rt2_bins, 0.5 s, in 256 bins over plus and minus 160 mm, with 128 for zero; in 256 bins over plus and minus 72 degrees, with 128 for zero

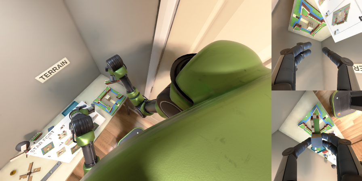R 534 -171 1160, 6 21 -98, -95 30 0, 19, tips 0 -18 144, 12 18 146, -12 18 146. L 455 78 1140, 56 -35 -75, 62 78 10, 29, tips 0 24 145, 12 -23 146, -12 -23 147. Base. Camera 80 -52 1745, 38 -30 -87, -62 -78 -1

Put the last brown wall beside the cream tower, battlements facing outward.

0 129 130 128 128 128 128 247 128 128 128 128 128 128 128 128 128 129 130 128 128 128 128 196 128 128 128 128 128 128 128 128 128 157 217 140
